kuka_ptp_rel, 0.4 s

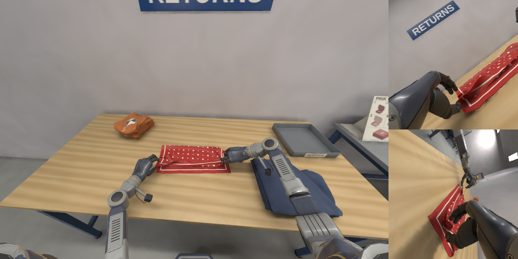R joints 46 44 -53 66 85 -81 -113, 556 -187 864, 43 25 -87, -25 96 15, 28, tips 15 26 124, 23 68 125, 7 68 125, -10 40 66, -21 39 60. L joints 58 -6 -35 93 78 -41 -85, 535 209 863, 68 -22 -70, -66 21 -72, 27, tips 15 -26 124, 24 -68 126, 7 -68 125, -10 -40 66, -22 -39 60. Torso joints 594. Base. Head 0 40. Camera 118 -1 1464, 76 0 -65, 0 -100 0

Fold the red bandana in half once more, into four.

R: PTP_REL {A1 4.85, A2 -1.45, A3 1.21, A4 7.04, A5 -1.29, A6 -1.45, A7 9.58}
L: PTP_REL {A1 1.98, A2 1.19, A3 4.41, A4 3.52, A5 -5.07, A6 -9.03, A7 6.03}
L: GRIP(27.7)
